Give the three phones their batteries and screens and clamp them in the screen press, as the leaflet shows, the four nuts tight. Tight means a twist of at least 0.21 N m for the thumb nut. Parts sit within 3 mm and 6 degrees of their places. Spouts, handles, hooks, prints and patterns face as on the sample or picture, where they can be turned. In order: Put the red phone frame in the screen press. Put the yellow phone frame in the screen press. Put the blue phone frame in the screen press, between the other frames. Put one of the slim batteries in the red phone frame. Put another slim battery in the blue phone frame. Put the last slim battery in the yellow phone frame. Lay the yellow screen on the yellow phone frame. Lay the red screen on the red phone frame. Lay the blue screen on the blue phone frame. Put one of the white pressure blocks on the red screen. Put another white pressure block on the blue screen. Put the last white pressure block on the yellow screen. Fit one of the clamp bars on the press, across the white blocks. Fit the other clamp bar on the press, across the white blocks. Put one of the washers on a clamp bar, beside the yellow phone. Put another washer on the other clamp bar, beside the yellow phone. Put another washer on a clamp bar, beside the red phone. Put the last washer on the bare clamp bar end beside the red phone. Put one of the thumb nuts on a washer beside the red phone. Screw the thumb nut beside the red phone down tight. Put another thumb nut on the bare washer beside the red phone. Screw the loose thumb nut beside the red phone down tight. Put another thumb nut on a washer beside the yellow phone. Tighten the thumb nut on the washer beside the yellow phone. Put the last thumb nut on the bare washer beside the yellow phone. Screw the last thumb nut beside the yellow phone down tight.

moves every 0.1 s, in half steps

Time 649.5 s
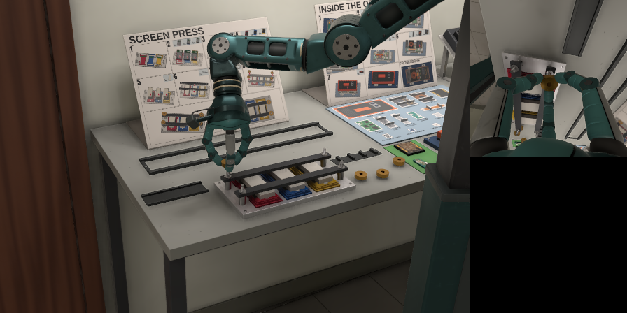C527 R497661557500600500490500600023t500480652i518510652m483510651e557592557

Rt500510496m513494494
Rm513494494
Rm513495494
Rm513495494
Rt500510496i486492493m512495494
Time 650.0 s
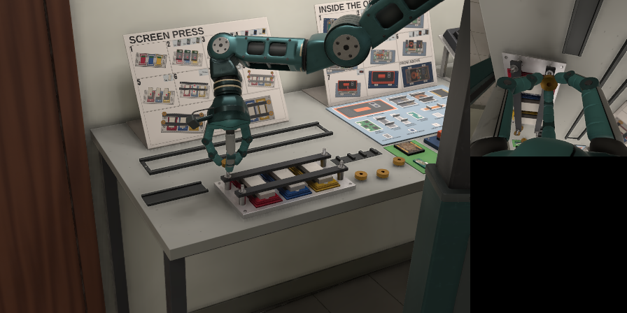C527 R497661557500600500490500600023t500480652i518510652m483510651e557592557

R500508500500500502500i487492493m512495494
R502516500t500509496m512495495
R502518500m512496495
R500516502i487493494m511496495
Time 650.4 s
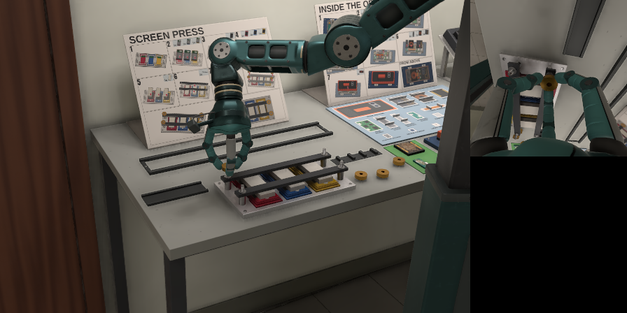C527 R497664557500600500490500600024t500480652i518510652m483510651e557592557

R500516500m511496495
R500516500500508500500m511496495
R500510500500546500500m511496495
R502504500500588500500t500508497m511496495
